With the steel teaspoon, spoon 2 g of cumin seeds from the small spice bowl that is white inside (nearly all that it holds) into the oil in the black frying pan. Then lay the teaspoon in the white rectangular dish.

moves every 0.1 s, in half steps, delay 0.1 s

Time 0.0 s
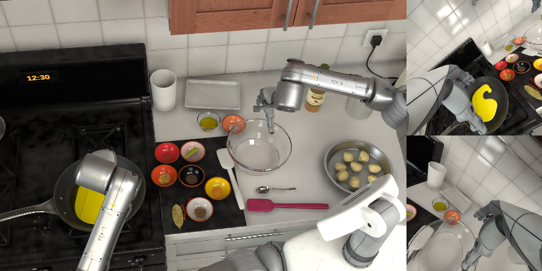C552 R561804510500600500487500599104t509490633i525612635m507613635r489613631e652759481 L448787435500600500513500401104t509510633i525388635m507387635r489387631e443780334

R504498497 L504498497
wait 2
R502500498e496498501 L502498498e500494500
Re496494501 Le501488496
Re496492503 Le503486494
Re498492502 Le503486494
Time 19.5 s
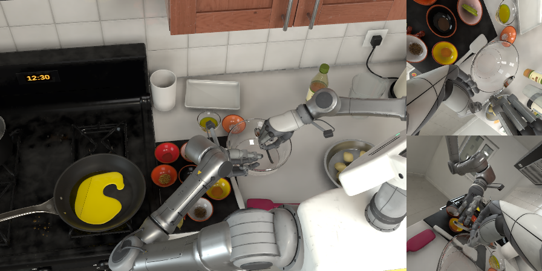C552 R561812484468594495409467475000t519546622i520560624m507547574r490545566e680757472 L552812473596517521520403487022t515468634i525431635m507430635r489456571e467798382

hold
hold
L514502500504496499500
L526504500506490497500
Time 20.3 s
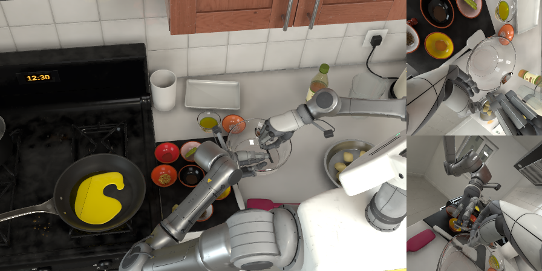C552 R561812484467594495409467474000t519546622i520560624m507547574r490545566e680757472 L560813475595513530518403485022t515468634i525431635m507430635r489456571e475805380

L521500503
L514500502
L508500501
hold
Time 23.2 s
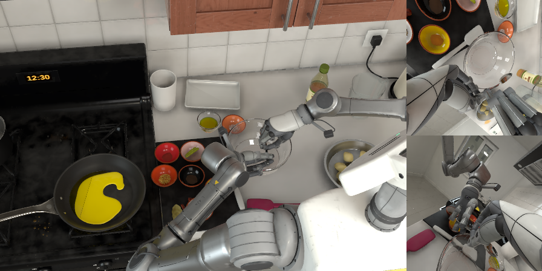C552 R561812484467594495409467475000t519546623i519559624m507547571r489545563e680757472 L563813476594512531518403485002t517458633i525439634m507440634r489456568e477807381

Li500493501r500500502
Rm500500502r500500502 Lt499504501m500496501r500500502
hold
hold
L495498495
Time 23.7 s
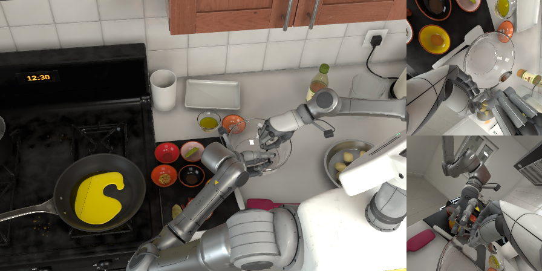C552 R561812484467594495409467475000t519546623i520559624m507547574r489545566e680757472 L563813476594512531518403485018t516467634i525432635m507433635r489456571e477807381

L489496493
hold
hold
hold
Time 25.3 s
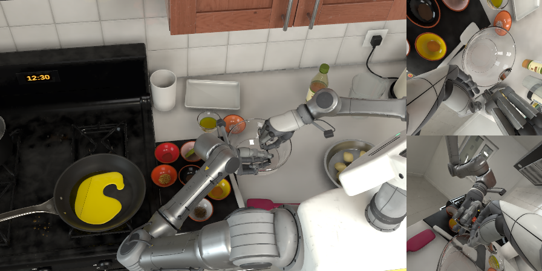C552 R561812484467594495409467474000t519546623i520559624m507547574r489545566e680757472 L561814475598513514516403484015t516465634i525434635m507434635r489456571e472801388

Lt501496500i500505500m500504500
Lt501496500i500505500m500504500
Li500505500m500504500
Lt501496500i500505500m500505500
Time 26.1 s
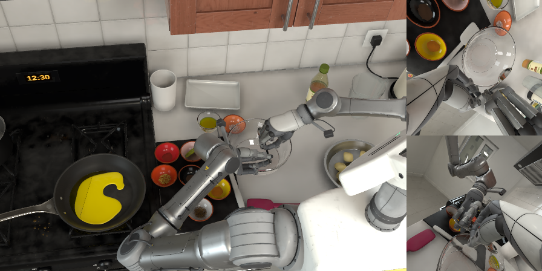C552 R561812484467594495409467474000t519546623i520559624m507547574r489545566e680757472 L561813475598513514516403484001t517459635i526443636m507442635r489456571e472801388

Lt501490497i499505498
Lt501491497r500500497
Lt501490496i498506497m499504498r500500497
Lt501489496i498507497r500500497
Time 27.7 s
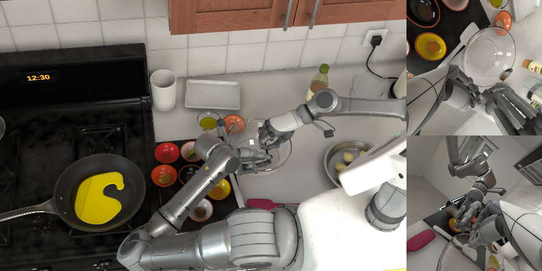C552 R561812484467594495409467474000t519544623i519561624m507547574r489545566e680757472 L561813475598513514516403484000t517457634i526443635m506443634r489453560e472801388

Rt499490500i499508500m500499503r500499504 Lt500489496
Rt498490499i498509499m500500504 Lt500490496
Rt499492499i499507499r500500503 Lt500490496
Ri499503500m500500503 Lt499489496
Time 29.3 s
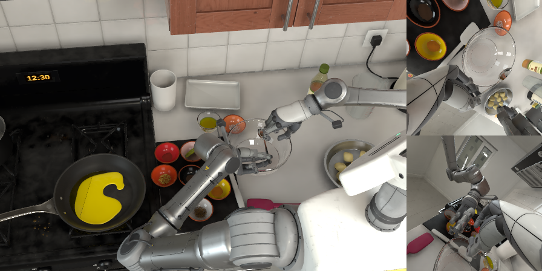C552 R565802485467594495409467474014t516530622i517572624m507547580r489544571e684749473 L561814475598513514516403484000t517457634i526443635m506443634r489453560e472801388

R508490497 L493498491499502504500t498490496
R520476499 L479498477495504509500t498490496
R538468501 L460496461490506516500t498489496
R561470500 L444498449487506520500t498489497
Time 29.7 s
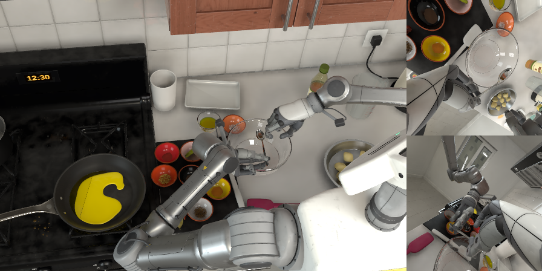C552 R569798485467594495409467474014t516530622i517572624m507547580r489544571e688747472 L557814471598519511521403487000t517457634i526443635m506443634r489453560e468797386

R579482501 L435496440483508525500t498490497
R593494501 L430498433480512527500t498490497
R597500503 L428496431480512529500t498489496
R599502502 L426496434480512531500t498489496e454438488
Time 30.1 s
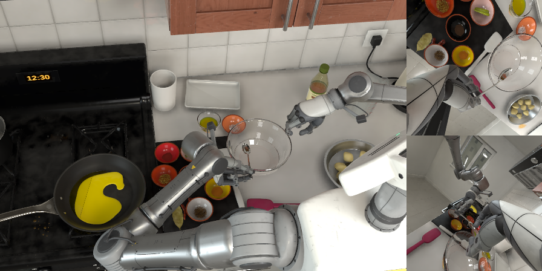C552 R586796486467594496409467475014t516530622i517572624m507547580r489544571e702746464 L542814458593538502538407497000t517457634i526443635m506443634r489453560e456785382

R589502502 L428498433478512531500t498489496
R573502502 L428498433478512529500t498490496
R547500502 L428498433478514529500t498490496
R522500499 L428498435478514529500t498490496
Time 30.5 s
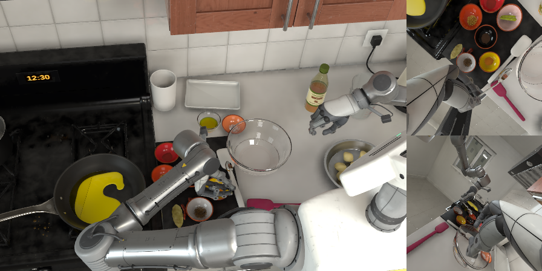C552 R601796487467594495409467475014t516530622i517572624m507547580r489544571e713745457 L527815445582555488556418506000t517457634i526443635m506443634r489453560e448772379

L430498435478512529500t497490497
R500500498 L433498437478512529500t497490497
L435500436480512529500t497490497e481444495
L439502440480512529500t497489496e482438502
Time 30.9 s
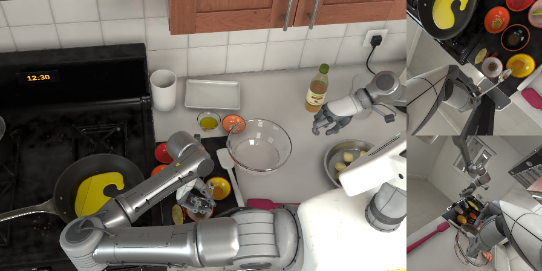C552 R602796487467594495409467475014t516530622i517572624m507547580r489544571e713745456 L513815431568568473572432512000t517457634i526443635m506443634r489453560e443760376

L448510447482510527500t497489496e489454506
L458520457485508522500t497489496e495474507
L472532470490506514500t497490496e499488506
L481542482495504509500t497490496e501500508
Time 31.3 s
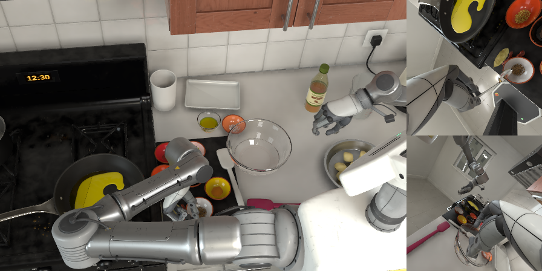C552 R602796487467594495409467474014t516530622i517572624m507547580r489544571e713745457 L503820422556574462582445514000t517457634i526443635m506443634r489453560e441752376

L492544489497502505500t497490496
L499538494t497490497
L499526496t497490497
L500512498t497490497
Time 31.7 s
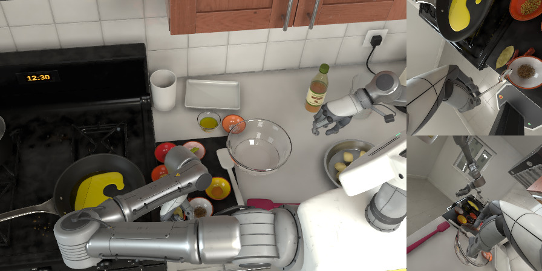C552 R602796487467594495409467474014t516530622i517572624m507547580r489544571e713745457 L502828421555574461583446514000t517457634i526443635m506444634r489453560e442755376

L502502498t497489496
Lt497489496
Lt496489496
L506502503494498503500t496490496
L516506512485494508500t496490496e514518555
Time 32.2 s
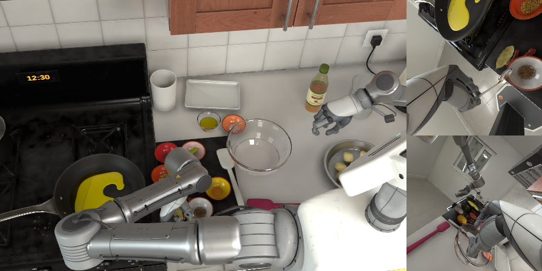C552 R602796487467594495409467474014t516530622i517572624m507547580r489544571e713745457 L502828421554574461583447514000t517457634i526443635m506443634r489453560e442757377

L523512521476492513500t496490496e522522586
L526514527470490516500t496490496m500503499e528522597
L523516523474492514500t496490496e530520587
L516516514483496508500t496490497e522514557
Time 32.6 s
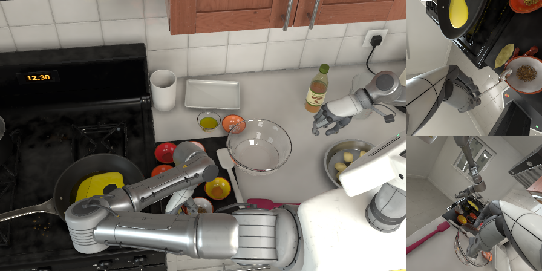C552 R601797487468594495409467474014t516530622i517572624m507547580r489544571e713745457 L506831425551571451586458528000t517457634i525443635m506443634r489453560e447761394

L508518503495500505500t496490497e513506533
L509518495505504505500t496489497e507502519
L514514496511506509500t496489496m500504498e504498518
L518512498516508510500t496489496e505492522
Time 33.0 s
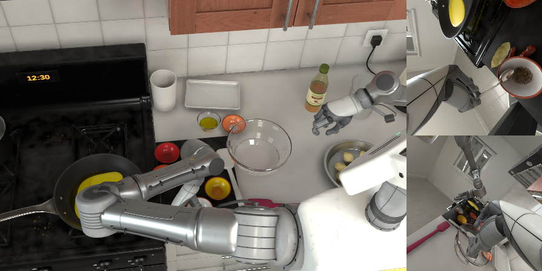C552 R602796487467594495409467475014t516530622i517572624m507547580r489544571e713745456 L508835426547572448588463529000t517457634i525443635m507443634r489453560e449761399

L518510501515508508500t496490496e505494520
L518508501513506504500t496490496e506502511
L517504504510502499500t495490496
L515502504507500495500t495489496
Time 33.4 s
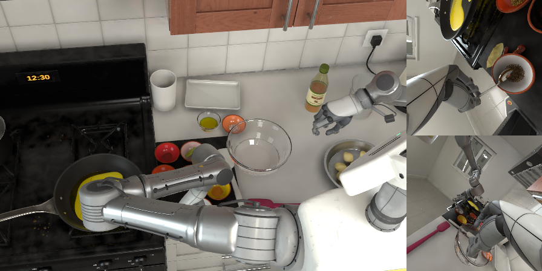C552 R602796487467594495409467474014t516530622i517572624m507547580r489544571e713745457 L511838427541578454591465521000t517457634i525443635m507443634r489453560e450761401

L513502504507498491500t495489496
L513502506508494485500t495489496
L510502503511490478500t495490496
L508504497516488473500t495490496
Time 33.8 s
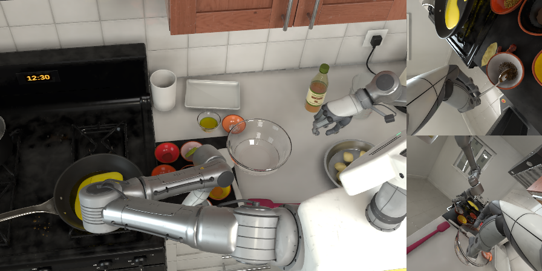C552 R602796487467594495409467474014t516530622i517572624m507547580r489544571e713745457 L514838429549577459587456521000t517457634i525443635m507443634r489453560e448761398

L505506491520486469500t495490496e476492429
L501508490522484467500t495489496
L497510490520484467500t495489497
L497510492517484465500t495489497
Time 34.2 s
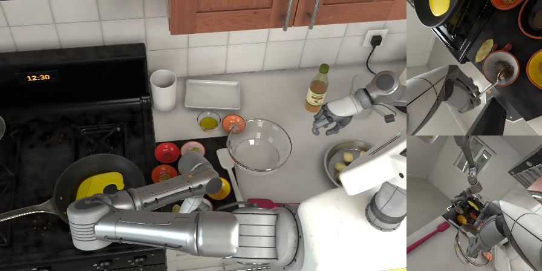C552 R602796487467594495409467475014t516530622i517572624m507547580r489544571e713745456 L516840429568569474573436522000t517457634i525443635m507444634r489453560e443758383

L499510492517486465500t495489496i499506498
L499512492517486465500t495489496
L499512492517488463500t495489496
L499512492515488464500t495490496
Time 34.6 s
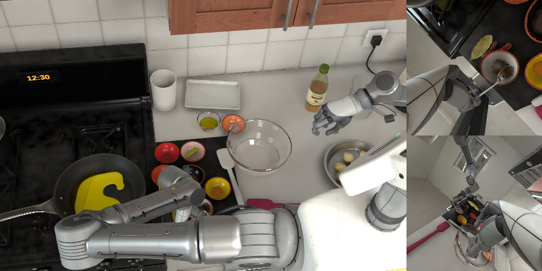C552 R602796487467594495409467474014t516530622i517572624m507547580r489544571e713745457 L516842428585552488553418520000t517457634i526443635m507444634r489453560e441754371

L501512494513486464500t495490496
L501510496511486462500t495490496
L503510495509486462500t495490496
L503508495507486463500t495490496
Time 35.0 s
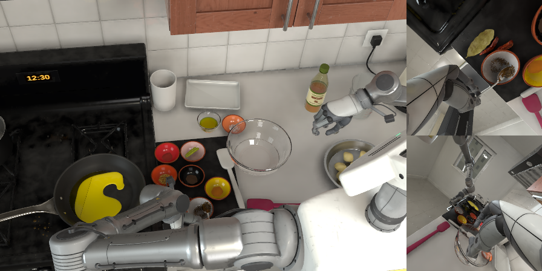C552 R602796487467594495409467474014t516530622i517572624m507547580r489544571e713745457 L517843428596529500528405516000t517457634i526443635m507444634r489453560e441754365

L503510494509488464500t495490496
L501510490516490468500t495489497
L498510488521492475500t495489497
L496508486524492483500t495489496
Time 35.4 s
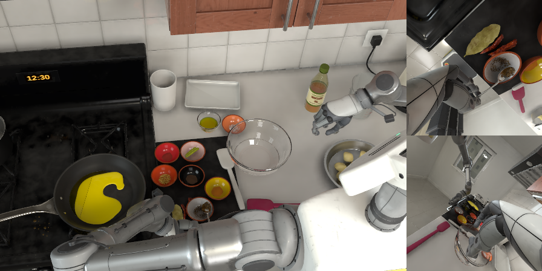C552 R601796487467594495409467474014t516530622i517572624m507547580r489544571e713745457 L517844427599504509503400509000t517457634i526443635m507444634r489453560e443760358

L496502488525494488500t495489496
L499492492520496495500t495490496
L499482496514496502500t495490496
L501476496511496505500t495490496
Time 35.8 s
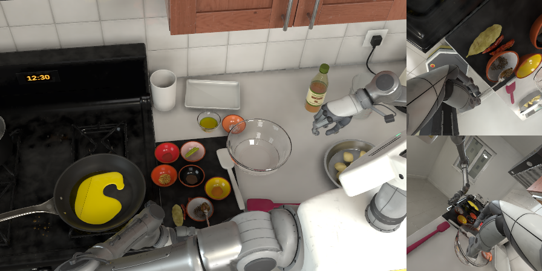C552 R601796486467594495409467474014t516530622i517572624m507547580r489544571e713745457 L516844426599496513497400494000t517457634i526443635m507444634r489453560e444761352

L501468496511496505500t495490496
L502460498511496505500t495490496
L502456498509494507500t495490496
L502460498507494505500t495490496
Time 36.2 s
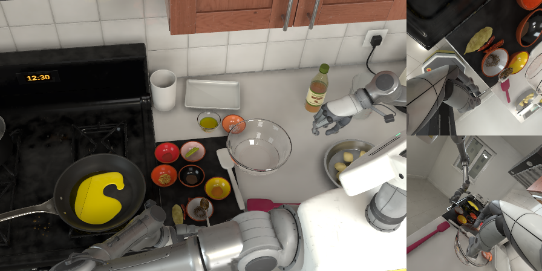C552 R601796487467594495409467474014t516530622i517572624m507547580r489544571e713745457 L516837426599499516501401486000t517457634i526443635m507444634r489453560e442752350

L502468498506494503500t495490497
Lt495490497
Lt495490497
Lt495489496
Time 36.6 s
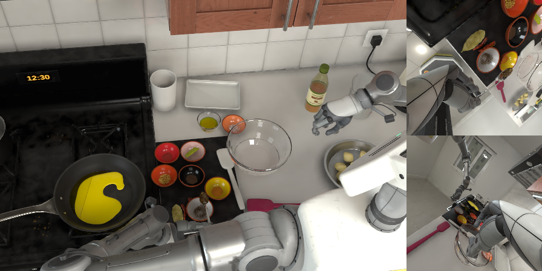C552 R602796487467594495409467474014t516530622i517572624m507547580r489544571e713745457 L516833426598501519504402483000t517457634i526443635m507444634r489453560e441748349

Lt495489496
Lt495489496
Lt495490496i498507497
L500494498t495490496
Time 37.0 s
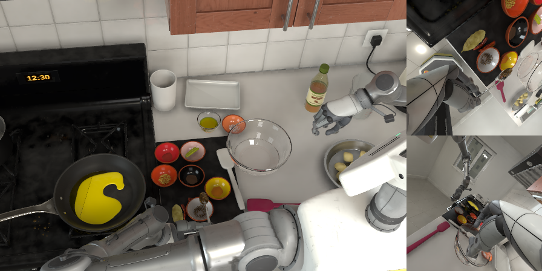C552 R601796487467594495409467474014t516530622i517572624m507547580r489544571e713745457 L516833426598501519504401483000t517457634i526443635m507444634r489453560e441748349

L492484499t495490496
L482472501500498500500t495489497i498506498
L472462500t495489497
L464456499500496500500t495489497
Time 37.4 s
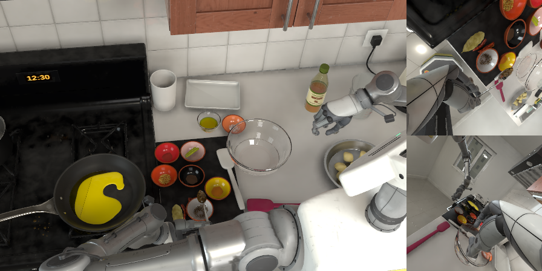C552 R601796487467594495409467474014t516530622i517572624m507547580r489544571e713745457 L513829426598501520504401484000t517457634i526443635m507444634r489453560e440743348

L458452500502496500500t495490496
L452456501502496500500t495490496
L442466502502494500500t495490496
L430478504502492498500t495490496
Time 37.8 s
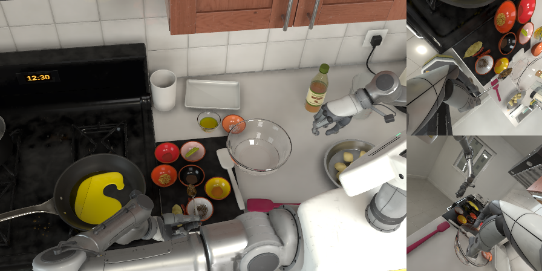C552 R602796487467594495409467474014t516530622i517572624m507547580r489544571e713745457 L504820426597501523505402483000t517457634i525443636m507444634r489453560e440732346

L420488503502492498500t495490496
L416494504502492498500t495490496e505514477
L414498504502492500500t495490496e508532469
L411500502502490500500t495490496e509542466
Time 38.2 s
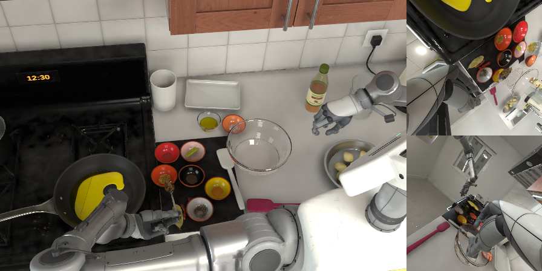C552 R601796487467594495409467475014t516530622i517572624m507547580r489544571e713745457 L487818428596500529505402483000t517457634i525443636m507444634r489453560e441733341

L411498502502490500500t495490496e507536479
L412498504502490498500t495490497e506536485
L412496506502490498500t495490497e508546485
L412498504502490500500t495489497e507542491
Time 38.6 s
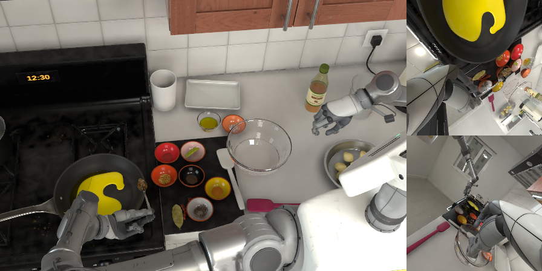C552 R601796486467594495409467474014t516530622i517572624m507547580r489544571e713745457 L468818429594499535506402482000t517458634i525443635m507444634r489453560e443741337

L412498504502492500500t495489496e503532506
L414498504502492500500t495489496e500530516
L414498504502490500500t495490496
L418498505500490502500t495490496
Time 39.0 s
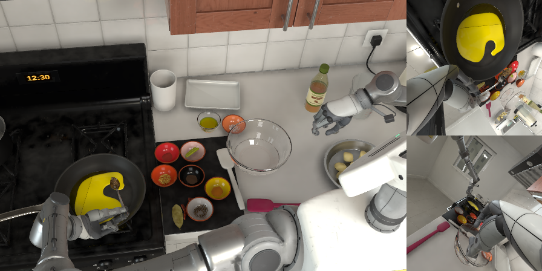C552 R601796487467594495409467474014t516530622i517572624m507547580r489544571e713745457 L449818430591499541507402482000t517457634i525443636m507444634r489453560e443747338

L428498504497492505500t495490496
L442498502491494509500t495490496
L460498502486496516500t495490496
L478498501481496523500t495490497
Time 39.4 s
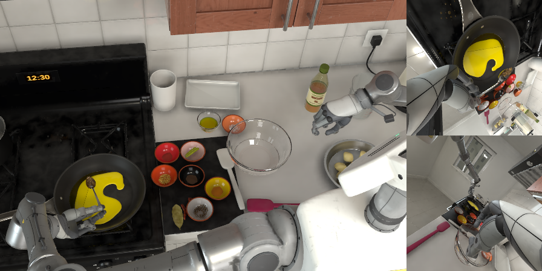C552 R601796487468594495409467474014t516530622i517572624m507547580r489544571e713745457 L434819431589504546512402486000t517458634i525443636m507444634r489453560e442747343

L494498499478498527500t495490497
L502498498476500530500t495489497
L504498497474500530500t495489496
L504498499474500530500t495489496
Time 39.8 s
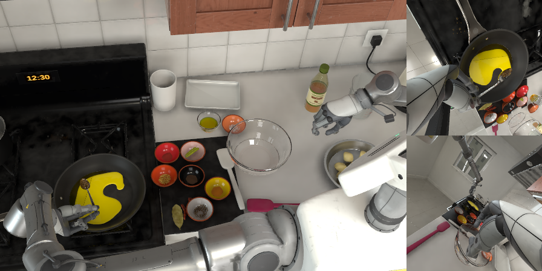C552 R602796487467594495409467474014t516530622i517572624m507547580r489544571e713745457 L432820431586528544530405502000t517457634i525443636m507444634r489453560e440733346

L504496501472500530500t495490496
L506496503474500532500t495490496
L506498503474500532500t495490496
L508498501474500530500t495490496
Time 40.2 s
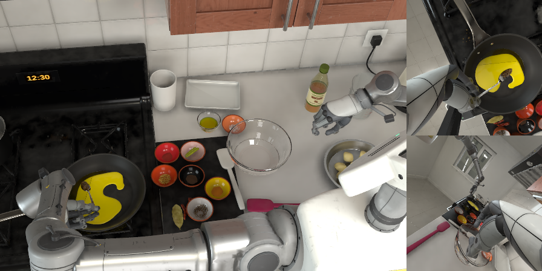C552 R601796487468594495409467474014t516530622i517572624m507547580r489544571e713745457 L432821432577553536549415519000t517458634i525443636m507444634r489453560e440721352

L508498501472500530500t495490496
L510498503472500530500t495490496
L511498505474500530500t495490497
L511498505474500530500t495490497
